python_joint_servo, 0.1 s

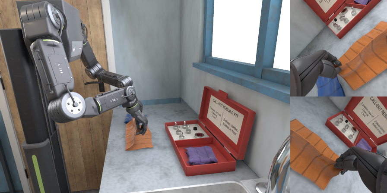R joints 9 22 -51 101 5 -77 53, 373 -72 84, -29 0 -96, 96 0 -29, 0, tips 15 43 104, 19 49 107, 5 44 105, -10 36 100, -23 58 92. L joints 7 34 -48 106 11 -71 53, 368 148 84, -28 0 -96, -96 -1 28, 0, tips 12 -44 100, 19 -47 106, 2 -48 105, -11 -42 102, -23 -43 92. Torso joints 936. Base. Camera 348 -926 514, 8 96 -28, 99 -9 -5
right.servo_j([0.164, 0.379, -0.882, 1.758, 0.083, -1.348, 0.917])
right.gripper.move(0.000)
right.move_thumb(0.015, 0.043, 0.104)
right.move_index(0.019, 0.049, 0.107)
right.move_middle(0.005, 0.044, 0.105)
right.move_ring(-0.010, 0.036, 0.100)
right.move_little(-0.023, 0.058, 0.092)
left.servo_j([0.125, 0.602, -0.844, 1.852, 0.197, -1.247, 0.921])
left.gripper.move(0.000)
left.move_thumb(0.012, -0.044, 0.100)
left.move_index(0.019, -0.047, 0.106)
left.move_middle(0.002, -0.048, 0.105)
left.move_ring(-0.011, -0.042, 0.102)
left.move_little(-0.023, -0.043, 0.092)
torso.move(0.936)
base.move(0.000, 0.000, 0.000)

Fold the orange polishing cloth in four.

right.servo_j([0.216, 0.342, -0.869, 1.650, 0.142, -1.332, 0.873])
right.move_thumb(0.018, 0.074, 0.084)
right.move_index(0.016, 0.024, 0.096)
right.move_middle(0.004, 0.034, 0.100)
right.move_little(-0.023, 0.056, 0.092)
left.servo_j([0.183, 0.565, -0.843, 1.751, 0.268, -1.238, 0.869])
left.move_thumb(0.017, -0.064, 0.087)
left.move_index(0.017, -0.029, 0.096)
left.move_middle(0.004, -0.039, 0.100)
